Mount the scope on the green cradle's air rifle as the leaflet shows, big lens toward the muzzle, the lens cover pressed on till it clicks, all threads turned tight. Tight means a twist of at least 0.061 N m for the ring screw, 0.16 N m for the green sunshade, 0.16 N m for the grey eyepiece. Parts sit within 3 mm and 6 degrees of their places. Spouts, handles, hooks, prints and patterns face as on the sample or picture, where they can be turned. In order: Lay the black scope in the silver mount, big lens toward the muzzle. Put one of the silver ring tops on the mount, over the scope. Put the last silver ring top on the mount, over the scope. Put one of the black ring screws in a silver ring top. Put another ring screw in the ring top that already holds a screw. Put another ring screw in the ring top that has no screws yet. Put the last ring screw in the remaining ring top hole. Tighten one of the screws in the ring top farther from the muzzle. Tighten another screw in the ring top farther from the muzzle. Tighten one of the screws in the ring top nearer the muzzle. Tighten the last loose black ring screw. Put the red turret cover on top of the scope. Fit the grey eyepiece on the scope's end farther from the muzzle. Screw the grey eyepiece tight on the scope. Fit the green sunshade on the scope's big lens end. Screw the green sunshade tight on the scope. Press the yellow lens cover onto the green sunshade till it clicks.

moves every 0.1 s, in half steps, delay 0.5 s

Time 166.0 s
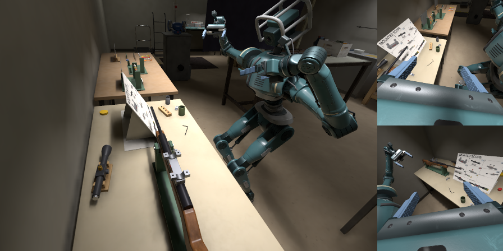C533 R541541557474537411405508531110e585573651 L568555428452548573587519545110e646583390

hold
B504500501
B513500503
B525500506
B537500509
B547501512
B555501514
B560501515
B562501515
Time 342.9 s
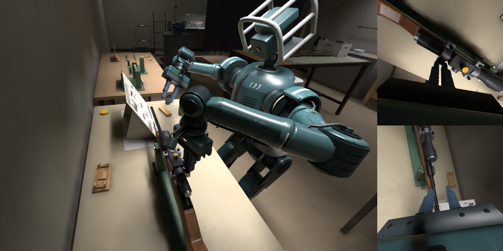C533 R485585423470569434424441473030e494576528 L509602344500600500450500586006e580557318

L498500502500436500500
L498502502500398500500
L499500506500392500500
L499500508500394502500
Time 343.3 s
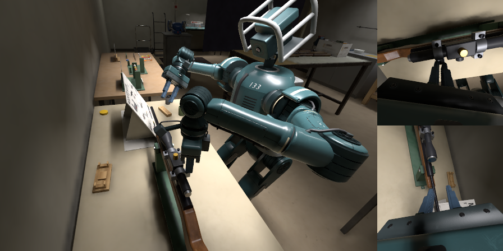C533 R485585423469569434424441473030e494576528 L510602343500600500527500596006e580559318

L497500507500408502488
L500500500500484500500
L501500496500564500500e502498500
L503500493500600500500
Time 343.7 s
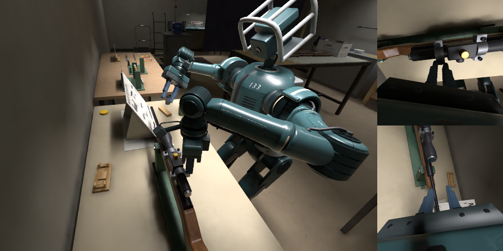C533 R485585423470569434424441473030e494576528 L510602343501600500481500598012e579557318

L501500494500606500500
L501500494500606498500
L499500494498592498510
L500500498500516500506
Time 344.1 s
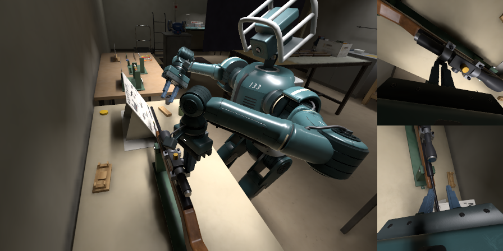C533 R485585423469569434424441473030e494576528 L510602344500600500450500586006e580557318

L498500502500436502500e502490502
L498502500500400502500
L499500506500394500500
L497500509500392500500
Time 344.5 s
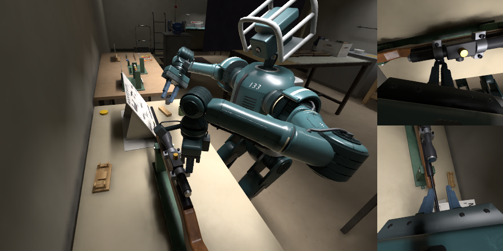C533 R485585423469569434424441473030e494576528 L510602343501600500526500597007e579559318

L497500507500408500488
L500500500500484500500
L502500498500564500500e502498500
L503500495500600500500
